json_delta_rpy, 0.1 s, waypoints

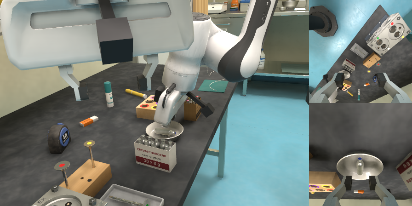R 616 -132 758, 25 -4 -97, 14 99 0, 32. L 612 214 981, 0 -1 -100, 88 48 -1, 62. Camera 488 478 1075, 24 -89 -39, -97 -24 -6

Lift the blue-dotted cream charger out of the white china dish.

{"right": {"position": {"x": 3.2, "y": -1.3, "z": -31.4}, "rotation": {"roll": 0.3, "pitch": 0.0, "yaw": 0.4}}, "left": {"position": {"x": 8.8, "y": -3.4, "z": -9.9}, "rotation": {"roll": 0.0, "pitch": 0.1, "yaw": -12.0}}}
